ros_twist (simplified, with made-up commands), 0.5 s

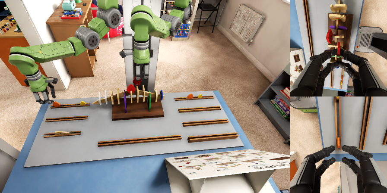R 404 -537 82, 0 0 -100, 100 0 0, 17, tips 18 -17 147, 18 17 147, -18 16 147, -18 -17 147. L 437 -55 230, 9 0 -100, -100 -4 -9, 0, tips 18 7 146, 18 -8 146, -18 -4 146, -18 5 145. Base. Camera 987 -115 698, -67 10 -74, 11 99 4

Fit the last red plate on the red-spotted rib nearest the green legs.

right_twist: {linear: {x: 0.000, y: 0.000, z: 0.000}, angular: {x: 0.00, y: 0.00, z: 0.00}}
right_gripper: {position: 0.018}
right_thumb: {thumb_x: 0.000, thumb_y: 0.000, thumb_z: 0.000}
right_index: {index_x: 0.000, index_y: 0.000, index_z: 0.000}
right_middle: {middle_x: 0.000, middle_y: 0.000, middle_z: 0.000}
right_ring: {ring_x: 0.000, ring_y: 0.000, ring_z: 0.000}
left_twist: {linear: {x: 0.000, y: 0.000, z: -0.022}, angular: {x: 0.00, y: 0.00, z: 0.00}}
left_gripper: {position: 0.000}
left_thumb: {thumb_x: 0.000, thumb_y: 0.000, thumb_z: 0.000}
left_index: {index_x: 0.000, index_y: 0.000, index_z: 0.000}
left_middle: {middle_x: 0.000, middle_y: 0.000, middle_z: 0.000}
left_ring: {ring_x: 0.000, ring_y: 0.000, ring_z: 0.000}
cmd_vel: {linear: {x: 0.000, y: 0.000}, angular: {z: 0.000}}
